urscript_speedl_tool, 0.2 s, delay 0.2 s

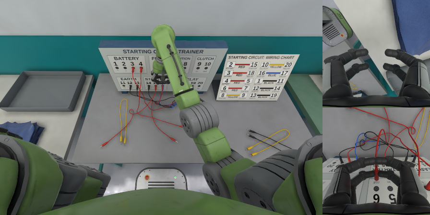R 9 530 463, 0 100 8, -100 0 -1, 0, tips 18 -6 128, 18 4 128, -18 10 131, -18 -10 131. L -640 616 153, 4 100 7, -89 0 45, 33, tips 19 25 131, 18 -24 131, -18 -24 131, -18 24 131. Base. Head 0 60. Camera 1591, 0 87 50, 100 0 0

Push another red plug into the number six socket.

speedl(in_tool([-0.013, 0.001, 0.001, 0.00, 0.00, 0.00]), a=5) # right
rq_move(255) # right
set_thumb([0.000, 0.000, 0.000]) # right
set_index([0.000, 0.000, 0.000]) # right
set_middle([0.000, 0.000, 0.000]) # right
set_ring([0.000, 0.000, 0.000]) # right
speedl(in_tool([0.002, -0.001, -0.001, 0.00, 0.00, 0.00]), a=5) # left
rq_move(189) # left
set_thumb([0.000, 0.000, 0.000]) # left
set_index([0.000, 0.000, 0.000]) # left
set_middle([0.000, 0.000, 0.000]) # left
set_ring([0.000, 0.000, 0.000]) # left
set_base([0.000, 0.000, 0.00])
set_head([0.00, 0.00])
